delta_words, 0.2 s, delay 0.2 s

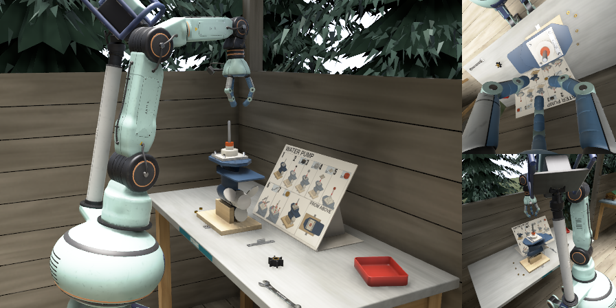R 23 147 1650, 4 100 -7, 57 3 82, 37, tips 0 -26 147, 23 13 146, -23 13 147. Base. Camera 1313, 0 20 98, 100 0 0

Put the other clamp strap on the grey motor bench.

R left 49 down 84 away 55 tipleft 1t500500499i500501500m500500500 B500500500
